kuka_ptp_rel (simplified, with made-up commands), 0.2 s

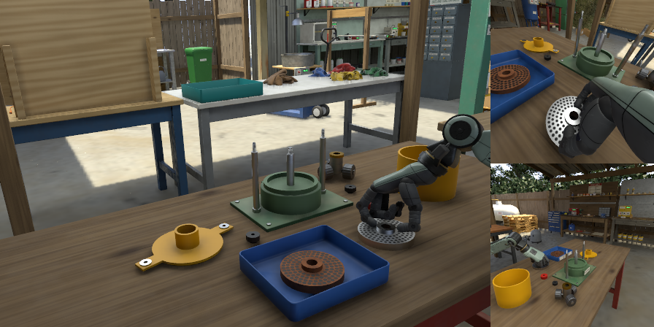R joints 11 -9 122 24 -82 5, 486 47 17, -6 41 -91, 99 -6 -10, 28, tips 22 23 129, 22 89 130, 8 52 89, -13 48 80. Torso joints 625. Camera 217 865 459, 60 -74 -32, -79 -62 -4

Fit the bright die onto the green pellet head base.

PTP_REL {A1 -0.01, A2 -0.03, A3 -0.33, A4 0.01, A5 0.31, A6 -0.13}
GRIP(28.7)
